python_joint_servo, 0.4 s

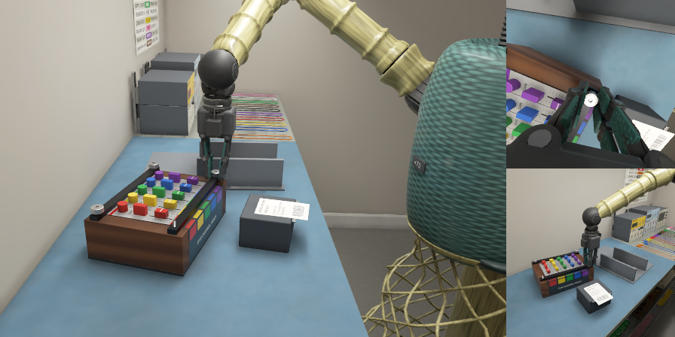R joints 129 25 51 108 -60 -63 165, 683 -35 125, 1 0 -100, -98 20 -1, 20. Torso joints 572. Base. Camera 708 902 511, -11 -92 -38, -99 10 4
arm.servo_j([2.259, 0.429, 0.884, 1.893, -1.039, -1.093, 2.883])
arm.gripper.move(0.020)
torso.move(0.572)
base.move(0.000, 0.000, 0.000)

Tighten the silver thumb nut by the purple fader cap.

arm.servo_j([2.258, 0.430, 0.884, 1.892, -1.038, -1.094, 2.878])
arm.gripper.move(0.035)
